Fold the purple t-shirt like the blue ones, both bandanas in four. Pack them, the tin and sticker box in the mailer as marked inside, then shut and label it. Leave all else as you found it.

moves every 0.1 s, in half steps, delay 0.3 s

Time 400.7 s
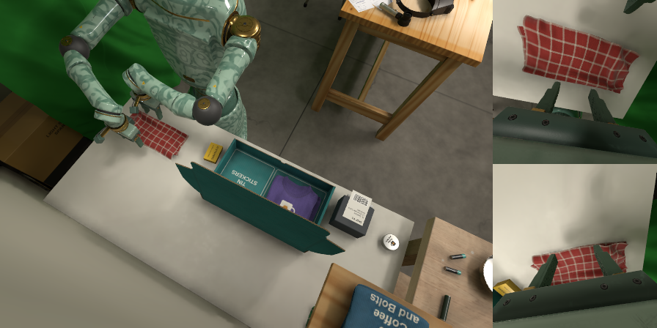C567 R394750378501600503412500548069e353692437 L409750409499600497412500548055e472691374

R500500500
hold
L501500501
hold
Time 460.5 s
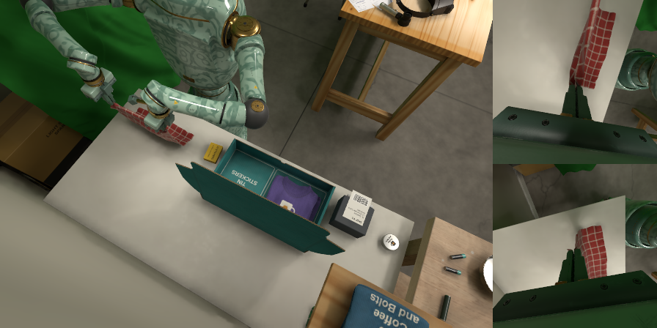C567 R374731408501600500548499588002e328668464 L427725378482598510548500588002e509685368

R484520471 L484520468
R484518471 L484520468
R484520471 L484520468
R484520471 L484520468
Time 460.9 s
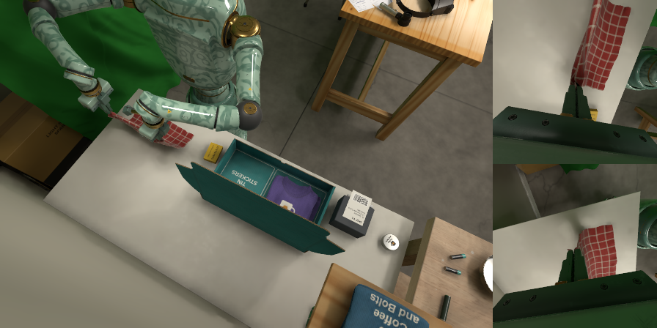C567 R370736401500600500548500588002e329672461 L423730371486599507548500588002e503687368

R482518472 L484518468
R485514475 L485516472
R490512479 L490514479
R491508486 L494510486
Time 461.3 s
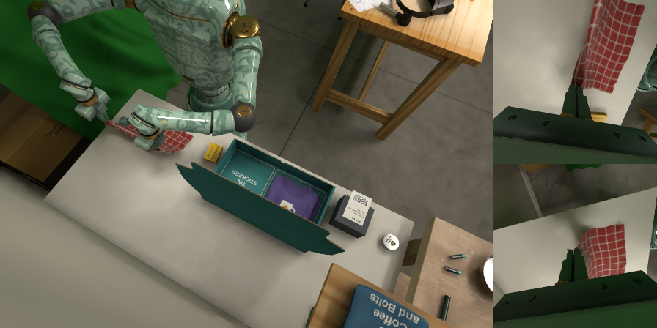C567 R367741395500600500548500588002e331676457 L420735364486599507548500588002e499690368

R497508497 L498508496
R503512506 L503508508
R507518513501500501500 L509512517
R509522517 L512518522
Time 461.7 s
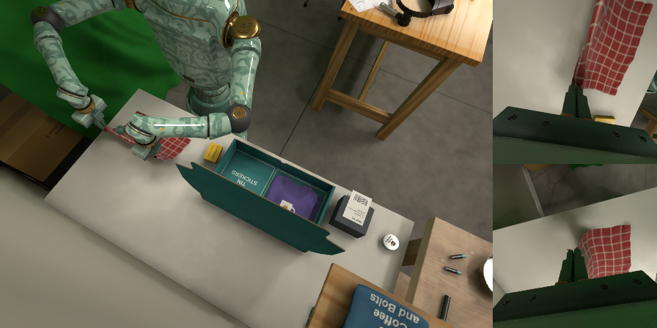C567 R364744390500600500548500588002e332679455 L417738359486599507548500588002e496692368

R510522518 L513520524501500501500
R510520521 L513520527
R510516521 L515518528502500504500
R512514522 L516516529504500507500
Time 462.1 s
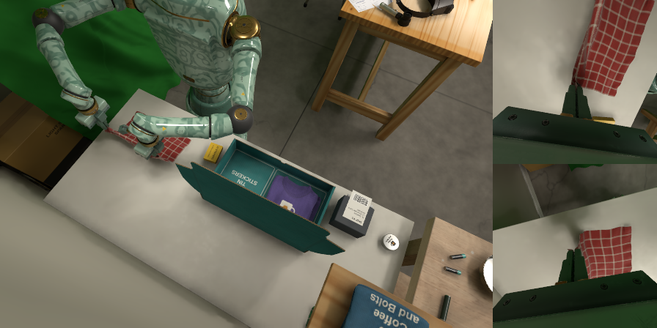C567 R365748392500600500548500588002e332681455 L418742361486599507548501588002e498694368

R513512524 L516514529504500507500
R513510524 L516516529504500507500
R513510524 L516516529504500507500
R513512524 L516516529503500506500
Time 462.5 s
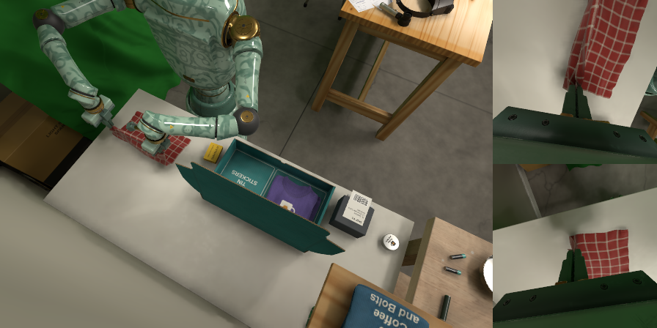C567 R367752396500600500548500588002e331682457 L421746367482598509547501588002e503698369

R513514524 L516516529502500504500
R513514524 L515518528
R513514524 L515520528
R512516525 L515518528
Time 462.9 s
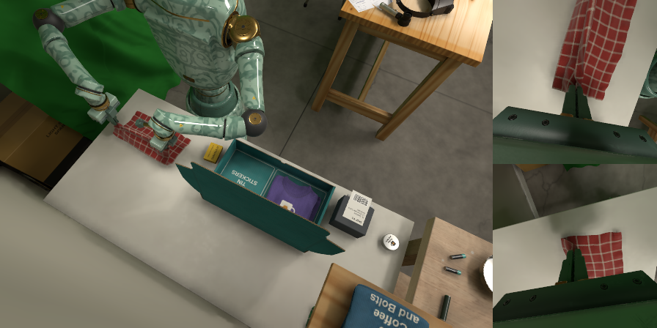C567 R371755402500600500548500588002e329684460 L425750374477597512547501588002e511702371

R512516522 L513518527
R510516521 L512518525
R509512517 L510516518
R506506511 L507510513e506514506
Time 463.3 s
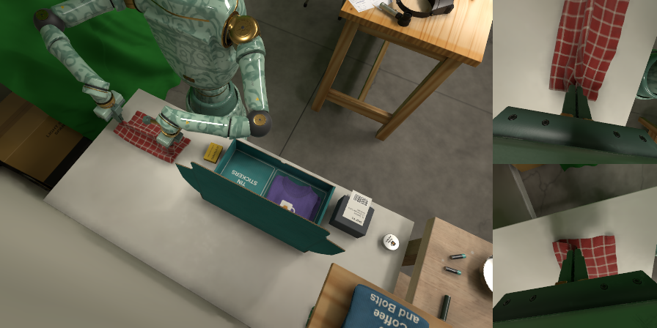C567 R373758406500600500548500588002e328685461 L428754380477596512547501588002e514704372

R503502506
hold
hold
hold
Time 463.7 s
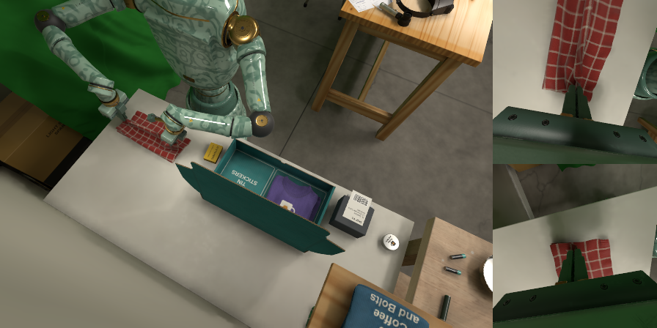C567 R375761410500600500548500588002e328687462 L430757384477596512547501588002e516707373

R500492497 L499492499
R497484494 L497482494499500499500
R493474487 L494472489
R491468483 L493464485498500496500
R490466482 L490462479498500496500
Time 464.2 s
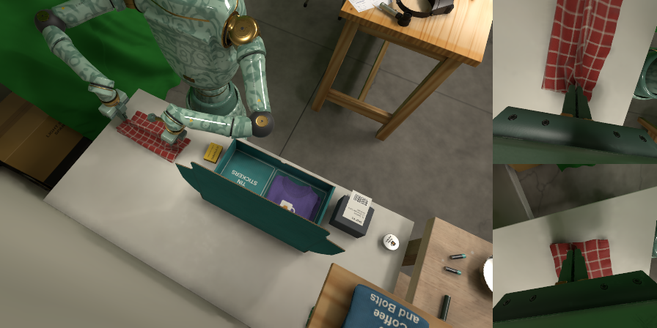C567 R375760410500600500548500588002e328686462 L430756384477597512547501588002e515706372

R487468479 L487464476498500496500
R488474478499500499500 L485470475498500496500
R487478476 L485476472497500497500
R487484476499500501500 L484480471494500497500
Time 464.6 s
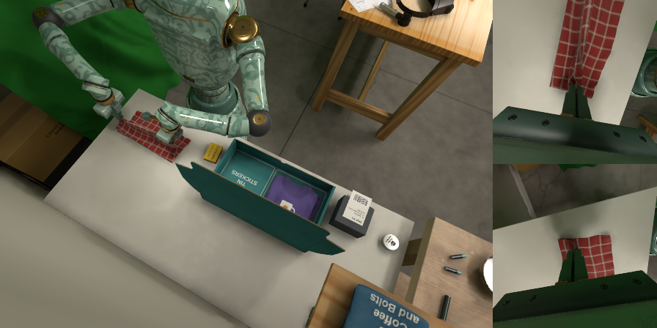C567 R372754406500600500548500588002e328682461 L428749380479597511547500588002e511701370

R485488475499500501500 L482484469491500497500
R484490474496500502500 L479486464491500497500
R482492475 L478488462491498497500
R484494474497500503500 L478492462491498497500
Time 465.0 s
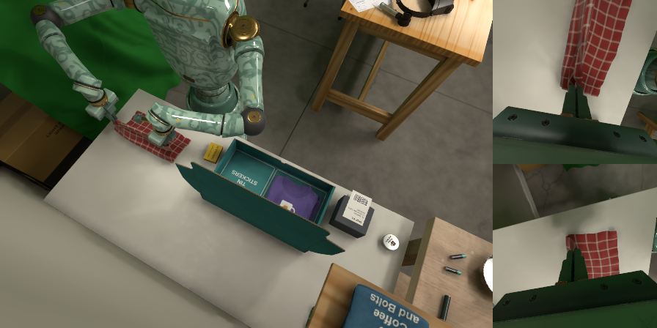C567 R370750401500600500548500588002e329681460 L425744374482598509547500588002e507698369

R484496474497500503500 L479494461490500499500
R484500474 L479500464490500499500
R484506474496500502500 L479506467
R484512474 L481514465494500500500
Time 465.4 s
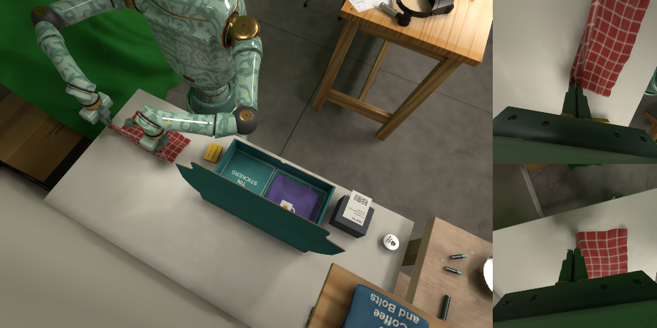C567 R366748395499600498548502588002e330681458 L420742366484599503547504588002e501695368

R484514474 L481520465493500499500
R485518475499500501500 L482526466493498499500
R484522476497500503500 L482528469493498502500
R484522476 L484530471493500502500
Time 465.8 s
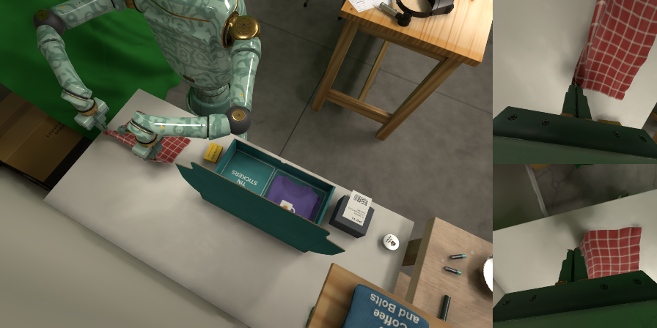C567 R363749389498600496547505588002e332682456 L415743358485599499547508588002e495696369

R488524478496500502500 L485530472493500499500
R488524478 L485530472
R487522479 L485530475496500502500
R488522480 L487530476496500502500
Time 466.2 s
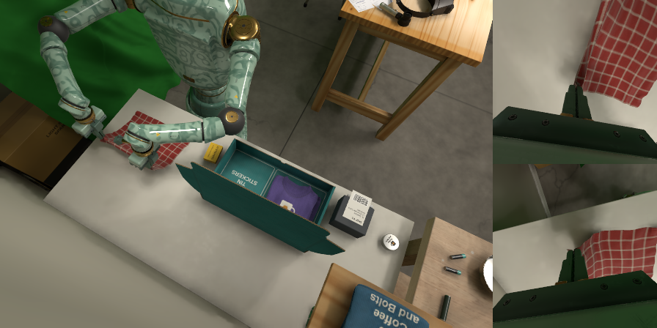C567 R359754383497600495547506588002e334686452 L411750350485599494547512588002e490699370

R490524482 L488532478496500502500
R490526482 L488534478496500502500
R490528482497500503500 L488534480
R490528485 L490534482
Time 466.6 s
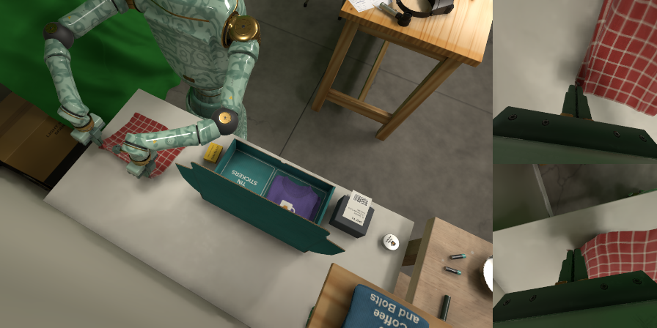C567 R356760378497600494547507588002e337690450 L408757345486599492547514587002e485703372

R493524487 L493532485496500502500
R493520490 L495526487
R496512493 L497518492
R499506499 L498508496
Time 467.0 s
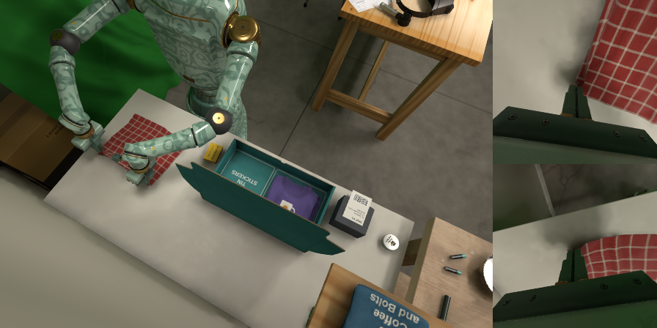C567 R354766374496600493547508588002e341695447 L405765340485598491547515587002e480706375

hold
hold
hold
R499498499500500500510 L500500500499500501510
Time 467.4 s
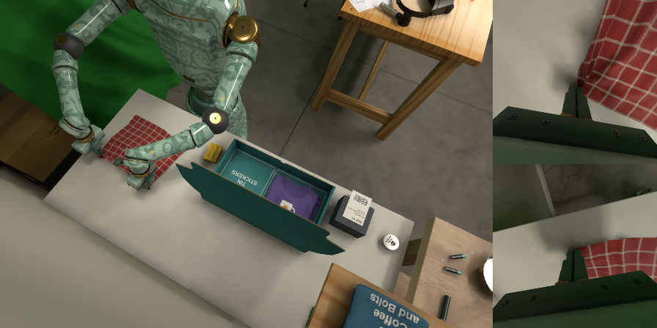C567 R353769372496600493547509588002e343697446 L404769338485598489547517587002e477708376

R499498499500500500514 L500498500499500501514
hold
R500498500499500499508 L500498500500500500508
R499498499 L500498500
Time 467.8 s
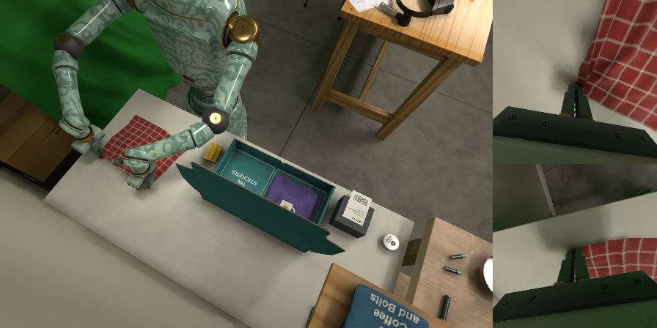C567 R353769372496600493547508588016e343697446 L404769338484598489546518587016e478708376

R499496499 L500496500
R500488500 L500488500
R500476500500502500503 L500476500500500500504
R499464501e493472502 L503462500
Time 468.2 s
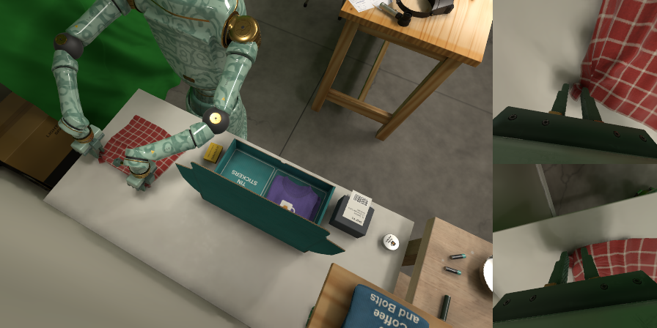C567 R352769372497600492547509588024e343697446 L404769337484598489546518587024e478708376

R499456504 L503454500
R502458504 L504460501501500499500
R503468506503500500504 L506470506504500496504
R504474510 L512476511506498494500
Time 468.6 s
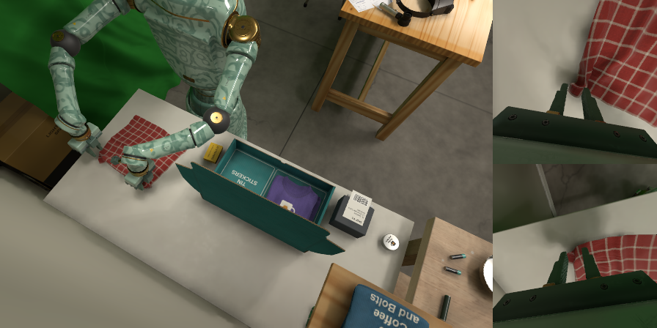C567 R352763372496600492548509588027e342694446 L404763337484598488546518587028e478706375

R510476515504500498500 L515478519504498493500
R516478524 L519478526504500493500
R519480529503500497504 L523480533506500494504
R522482535503500497500 L528484543506500494500
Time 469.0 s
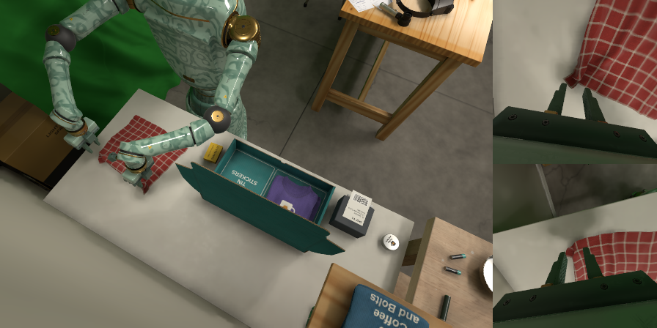C567 R353757373497600494548507588031e340689447 L406757339487599491546514588032e479702374

R525484540504500498500 L531486549505500491500
R529486545504500498500 L534488554505500491500
R534490549503500497504 L537488560506500494503
R535492550503500497500 L541492564506500494500
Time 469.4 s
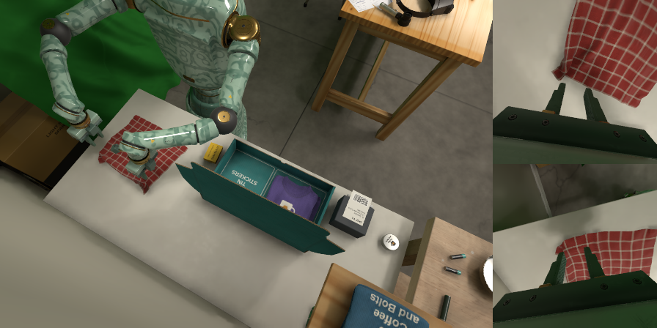C567 R357753380498600496548505588035e336686450 L411753347492600494547509588036e484700372

R535494550504500498500 L538494564506500494500
R528496540504500498500 L531498552506500494500
R519498529 L521498536504500496500
R510500515 L510500521
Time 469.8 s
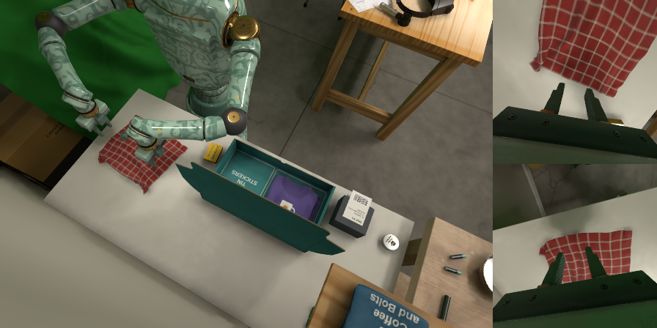C567 R366750392499600498548502588039e332683456 L420751362497600498547503588039e494698369

R504500504501500499500
hold
hold
R497504497 L497504494
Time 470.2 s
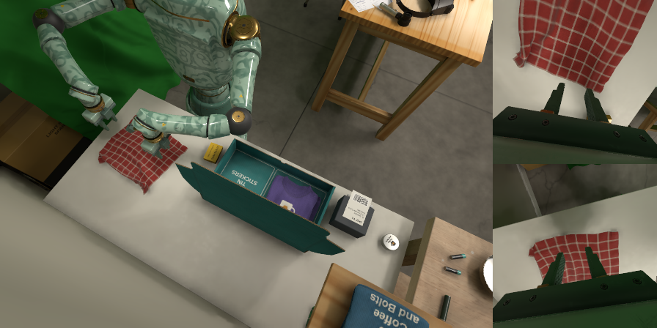C567 R368750396500600499548501588039e331682457 L423751367499600499547501588039e497698369

R494512494 L493510485500504500500
R491520492 L488520475501506499500
R488528489 L487526471501508499500
R488532489 L487532473500508500500
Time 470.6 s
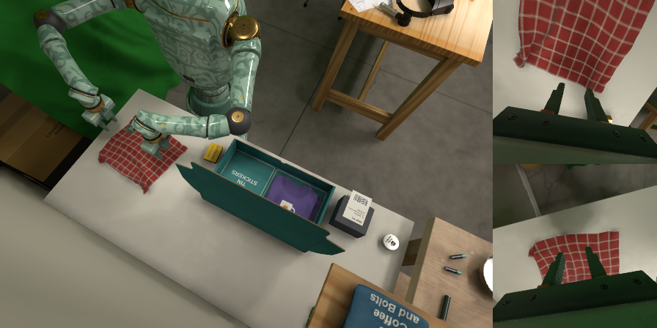C567 R367752395500600500548500588039e331683457 L422752365499600500548501588039e496698369

R490536490501498501500 L490536476500508500500
R493538493 L491538483500508500500
R496540496 L496540490499508501500
R499538499 L498540496
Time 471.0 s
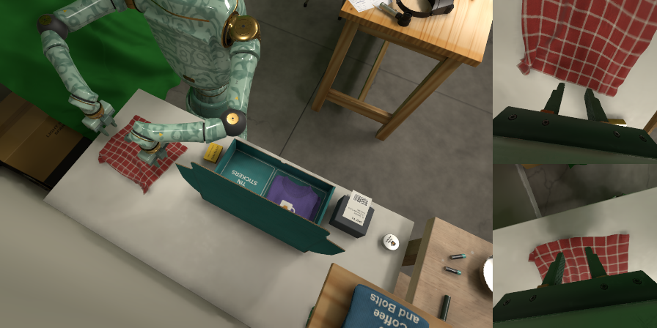C567 R365758393500600500548500588039e332687456 L420758359500600501553499585039e492702371

R500536500 L500538500
R501528501 L500530500
R500518500 L501522501
R500510500
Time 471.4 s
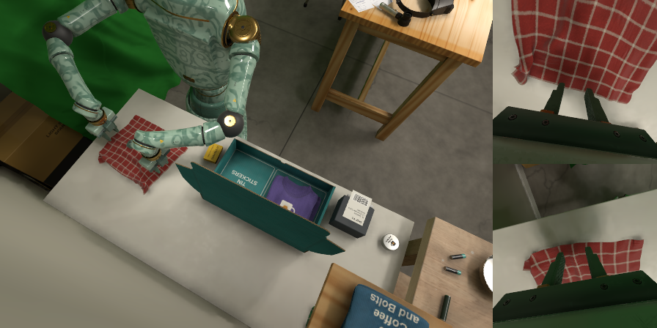C567 R364767392500600501547499588039e333692455 L419767357500600501556499583039e490707373

L501502501
hold
R501498501
hold
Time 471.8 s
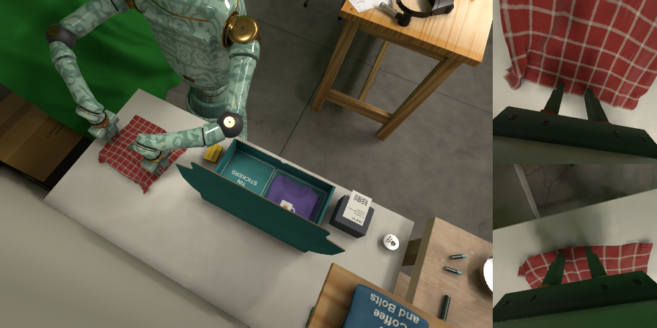C567 R364771392500600501547500588039e334695454 L419771357500600500556500583039e490710374

R501502501 L499502501
R500504500 L499504501
R500506500 L501506501
R501506501 L501506501
R501508501 L500506500
L500508500
